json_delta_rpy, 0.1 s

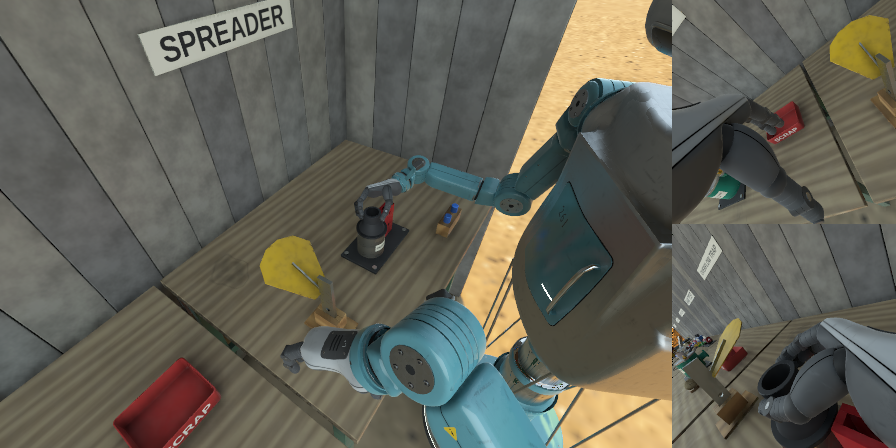R 487 -238 157, 10 95 -29, 100 -10 1, 44, tips 14 16 124, 21 74 125, 4 75 125. L 490 279 321, 0 0 -100, -98 21 0, 96, tips 15 12 123, 21 -106 124, 4 -106 125. Base. Camera 438 451 784, 16 -70 -69, -98 -18 -4

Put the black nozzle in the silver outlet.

{"right": {"position": {"x": 0.0, "y": 0.0, "z": 0.5}, "grip": 0.48, "thumb": {"thumb_x": 0.2, "thumb_y": -1.2, "thumb_z": 0.1}, "index": {"index_x": 0.0, "index_y": 1.0, "index_z": 0.1}}}
